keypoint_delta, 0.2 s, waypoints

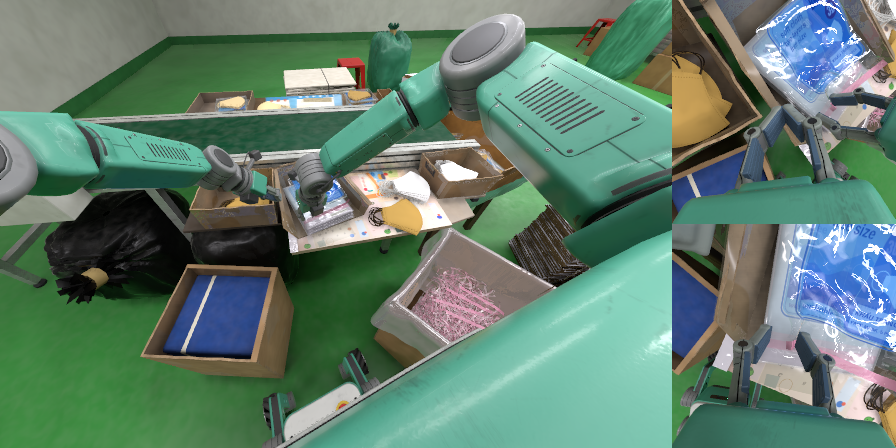R -84 521 474, -16 94 31, 88 0 47, 32. L -180 475 501, 42 80 42, 91 -37 -19, 0. Base. Head -25 50. Camera 1234, 0 77 64, 100 0 0

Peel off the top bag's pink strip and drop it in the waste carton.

R502491500 L500500500 B500500500
